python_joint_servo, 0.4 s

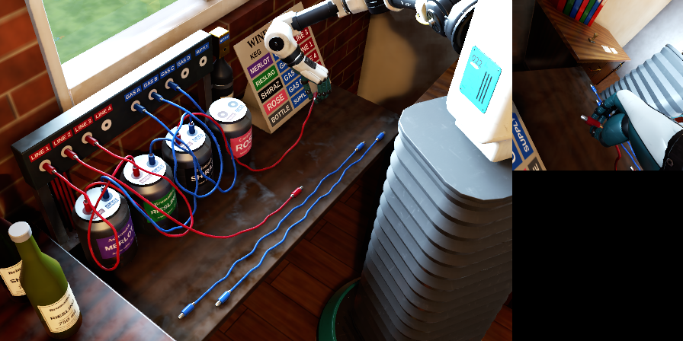R joints -24 70 64 -91 101 2, 135 -532 129, -3 10 -99, -84 54 8, 10, tips 14 35 124, 21 60 126, 4 61 125, -12 55 122, -27 56 109. Torso joints 452. Base. Camera 788 654 1187, -25 -65 -72, -93 36 1
arm.servo_j([-0.416, 1.220, 1.113, -1.591, 1.768, 0.037])
arm.gripper.move(0.010)
arm.move_thumb(0.014, 0.035, 0.124)
arm.move_index(0.021, 0.060, 0.126)
arm.move_middle(0.004, 0.061, 0.125)
arm.move_ring(-0.012, 0.055, 0.122)
arm.move_little(-0.027, 0.056, 0.109)
torso.move(0.452)
base.move(0.000, 0.000, 0.000)

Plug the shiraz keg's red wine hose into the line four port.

arm.servo_j([-0.352, 1.265, 1.407, -1.542, 1.832, 0.050])
arm.gripper.move(0.000)
arm.move_thumb(0.018, 0.062, 0.113)
arm.move_index(0.020, 0.042, 0.119)
arm.move_middle(0.004, 0.055, 0.122)
arm.move_ring(-0.012, 0.053, 0.122)
arm.move_little(-0.027, 0.055, 0.109)
